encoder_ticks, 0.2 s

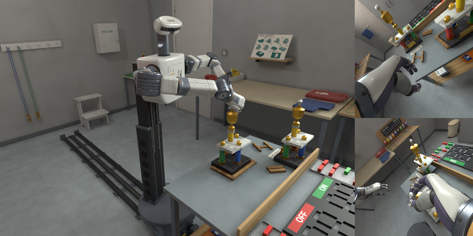R joints 104 48 -110 105 134 -34 36, 506 -37 378, -47 71 -53, 88 37 -29, 18, tips 15 30 124, 23 64 125, 6 63 125, -10 43 57, -22 42 51. L joints 64 89 -89 136 41 -45 51, 402 300 202, 0 0 -100, -97 26 0, 35, tips 15 -22 124, 24 -72 125, 6 -72 126, -10 -40 66, -21 -39 60. Torso joints 807. Base. Camera 870 -1145 775, -50 78 -38, 85 53 -3
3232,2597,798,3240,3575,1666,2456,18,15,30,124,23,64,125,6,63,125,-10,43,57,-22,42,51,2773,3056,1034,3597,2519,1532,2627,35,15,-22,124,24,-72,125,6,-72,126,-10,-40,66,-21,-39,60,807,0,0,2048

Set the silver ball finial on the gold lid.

3204,2608,809,3245,3574,1687,2427,3,15,37,122,23,60,124,6,59,124,-10,43,57,-21,41,52,2773,3057,1034,3596,2519,1533,2626,35,15,-21,124,24,-72,125,6,-72,125,-10,-40,66,-21,-39,60,807,0,0,2048
